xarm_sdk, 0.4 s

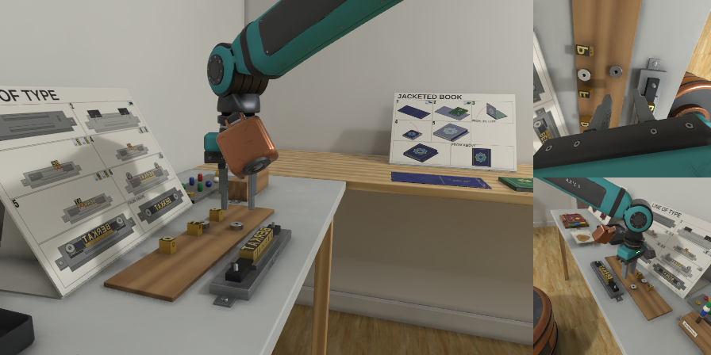R 626 -304 71, 0 1 -100, -91 -42 0, 36. Camera 330 274 262, 38 -90 -22, -92 -39 1
arm.set_servo_cartesian([626.0, -303.7, 71.2, -179.8, 0.3, -65.1])
arm.set_gripper_position(279)

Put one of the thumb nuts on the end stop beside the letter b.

arm.set_servo_cartesian([645.2, -332.2, 57.0, -179.9, -0.1, -59.9])
